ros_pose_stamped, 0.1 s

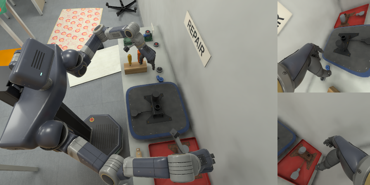R 677 -317 361, 0 0 -100, 98 21 0, 88, tips 15 -5 124, 20 98 126, 4 98 125, -13 99 122, -28 99 105. L 520 239 297, 0 0 -100, -83 56 0, 51, tips 15 -2 124, 15 -92 126, 6 -43 74, -10 -40 66, -21 -39 60. Base. Camera 460 -374 1039, 0 49 -87, 100 -3 -2
right_pose: {position: {x: 0.6767, y: -0.3170, z: 0.3607}, orientation: {x: -0.629, y: -0.778, z: -0.001, w: 0.003}}
right_gripper: {position: 0.0882}
right_thumb: {thumb_x: 0.0154, thumb_y: -0.0051, thumb_z: 0.1242}
right_index: {index_x: 0.0205, index_y: 0.0978, index_z: 0.1255}
right_middle: {middle_x: 0.0037, middle_y: 0.0985, middle_z: 0.1251}
right_ring: {ring_x: -0.0128, ring_y: 0.0989, ring_z: 0.1217}
right_little: {little_x: -0.0278, little_y: 0.0989, little_z: 0.1052}
left_pose: {position: {x: 0.5199, y: 0.2388, z: 0.2974}, orientation: {x: 0.468, y: -0.884, z: 0.002, w: 0.000}}
left_gripper: {position: 0.0509}
left_thumb: {thumb_x: 0.0149, thumb_y: -0.0018, thumb_z: 0.1239}
left_index: {index_x: 0.0152, index_y: -0.0923, index_z: 0.1262}
left_middle: {middle_x: 0.0058, middle_y: -0.0431, middle_z: 0.0743}
left_ring: {ring_x: -0.0099, ring_y: -0.0397, ring_z: 0.0661}
left_little: {little_x: -0.0214, little_y: -0.0389, little_z: 0.0601}
base: {forward: 0.0000, left: 0.0000, turn_left: 0.000}

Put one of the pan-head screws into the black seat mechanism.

right_pose: {position: {x: 0.6768, y: -0.3174, z: 0.3605}, orientation: {x: -0.629, y: -0.778, z: -0.001, w: 0.003}}
right_gripper: {position: 0.0883}
right_thumb: {thumb_x: 0.0153, thumb_y: -0.0051, thumb_z: 0.1242}
right_middle: {middle_x: 0.0037, middle_y: 0.0984, middle_z: 0.1260}
right_ring: {ring_x: -0.0127, ring_y: 0.0991, ring_z: 0.1217}
right_little: {little_x: -0.0279, little_y: 0.0987, little_z: 0.1062}
left_pose: {position: {x: 0.5137, y: 0.1943, z: 0.2848}, orientation: {x: 0.460, y: -0.888, z: 0.006, w: 0.002}}
left_gripper: {position: 0.0384}
left_thumb: {thumb_x: 0.0159, thumb_y: -0.0138, thumb_z: 0.1099}
left_index: {index_x: 0.0152, index_y: -0.0843, index_z: 0.1162}
left_middle: {middle_x: 0.0058, middle_y: -0.0431, middle_z: 0.0742}
left_ring: {ring_x: -0.0100, ring_y: -0.0397, ring_z: 0.0659}
left_little: {little_x: -0.0212, little_y: -0.0390, little_z: 0.0601}
